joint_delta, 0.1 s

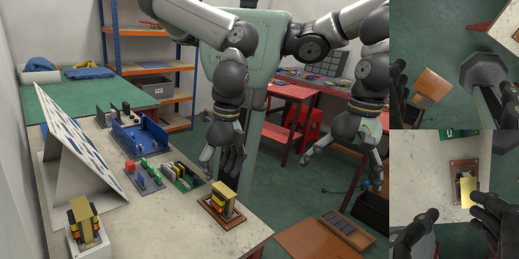R joints 107 -8 -111 77 -71 21 25, 513 103 149, 0 0 -100, -87 49 0, 43, tips 0 -31 145, 23 30 147, 0 30 147, -23 30 147. L joints -26 130 16 125 -56 20 -124, 424 365 190, 0 0 -100, 0 -100 0, 126, tips 0 76 145, 23 -74 147, 0 -74 147, -23 -74 147. Torso joints 726. Base. Camera 990 237 495, -83 -36 -43, -43 90 6

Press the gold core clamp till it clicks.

R544499496505502545505499t500500500i500499500m500500499r500499500 L497501500498501500499500 B500500500
